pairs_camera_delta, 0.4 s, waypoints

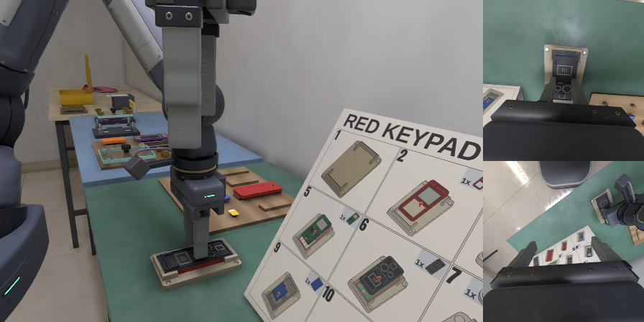R -37 -39 275, -3 95 31, 0 -31 95, 110. L -73 133 538, -3 95 31, -47 -29 84, 30. Base. Camera 336, 3 -95 -31

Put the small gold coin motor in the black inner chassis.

R: position x=-1 y=-1 z=+0 rotation rx=+0.0 ry=+0.0 rz=-0.1 | L: position x=-8 y=-37 z=+39 rotation rx=-0.1 ry=+0.1 rz=-0.2 grip=-8 | base forward=+0 left=+0 turn_left=+0.0
